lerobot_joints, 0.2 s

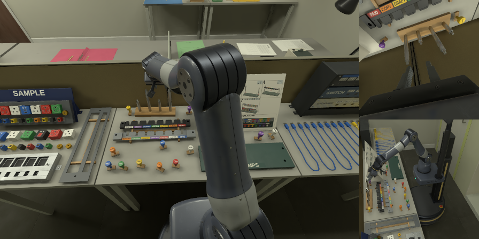R joints -24 39 70 -21 42 39, 651 209 224, 55 -1 -84, 4 100 1, 38. Torso joints 416. Head -3 50. Camera 18 150 717, 64 -3 -77, -5 -100 0
{"j1.pos": -24.3, "j2.pos": 39.3, "j3.pos": 70.2, "j4.pos": -20.8, "j5.pos": 42.0, "j6.pos": 38.7, "grip.pos": 34, "t1.pos": 415.8, "pan.pos": -2.9, "tilt.pos": 49.9}

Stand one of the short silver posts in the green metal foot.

{"j1.pos": -25.6, "j2.pos": 42.7, "j3.pos": 66.6, "j4.pos": -23.0, "j5.pos": 41.4, "j6.pos": 41.3, "grip.pos": 34, "t1.pos": 415.8, "pan.pos": -3.1, "tilt.pos": 50.0}
